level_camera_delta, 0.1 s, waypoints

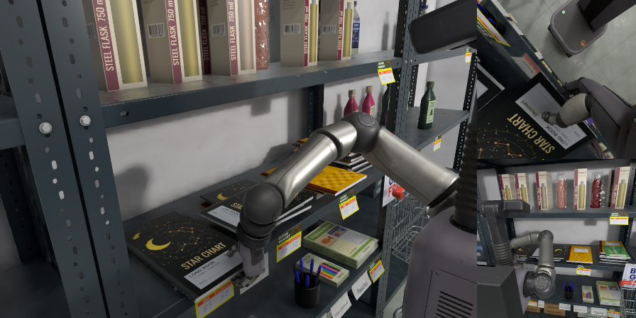R -29 442 607, -59 54 60, 38 84 -38, 29, tips 13 19 104, 18 61 105, 3 61 105, -10 61 102. Base. Camera 459, -2 32 95, 100 5 0

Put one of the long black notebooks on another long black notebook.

R518500482500500500498t500501499i500498500m500498500r500499500 B500499500
